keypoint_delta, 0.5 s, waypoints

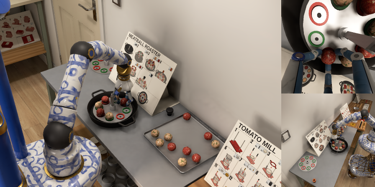R -83 1191 1484, -2 100 0, -63 -1 77, 41, tips 0 -27 146, 25 14 146, -25 15 146. Base. Camera 1235, 0 61 79, 100 0 0

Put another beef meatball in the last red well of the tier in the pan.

R512467484503500495498500503t500496500i502501500m498501500
